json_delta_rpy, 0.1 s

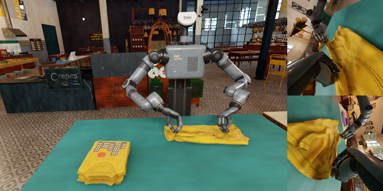R 515 -126 872, 64 4 -77, -3 100 3, 0, tips 17 43 121, 25 60 125, 6 59 125, -13 53 121. L 485 171 857, 43 1 -90, -13 99 -5, 0, tips 17 -44 121, 24 -58 125, 6 -57 124, -13 -52 121. Base. Camera 1348 -259 1367, -95 -4 -32, -3 100 -3

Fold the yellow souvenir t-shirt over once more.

{"right": {"position": {"x": -1.1, "y": -0.2, "z": -0.2}, "rotation": {"roll": -0.1, "pitch": -0.3, "yaw": 0.0}}}
